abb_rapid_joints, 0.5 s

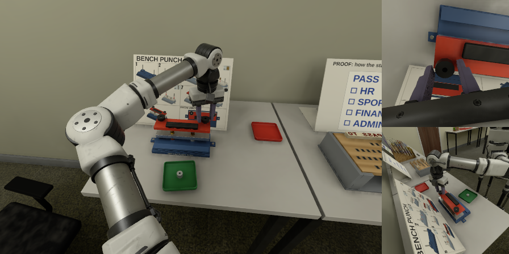R joints -45 100 80 88 79 100 115, 789 -4 114, 0 -1 -100, -34 94 -1, 39. Torso joints 494. Base. Head 5 40. Camera 255 7 515, 76 6 -64, 8 -100 0
MoveAbsJ [-44.7,100.3,79.5,88.0,79.5,100.2,114.8], vmax, fine, tool0;
g_MoveTo 38.6;
Set_torso [493.6];
Set_base [0.0,0.0,0.0];
Set_head [4.6,40.0];

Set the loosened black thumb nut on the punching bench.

MoveAbsJ [-44.3,98.9,78.1,87.9,81.1,101.9,152.3], vmax, fine, tool0;
g_MoveTo 24.2;
Set_base [0.0,0.2,0.0];
Set_head [4.5,40.0];
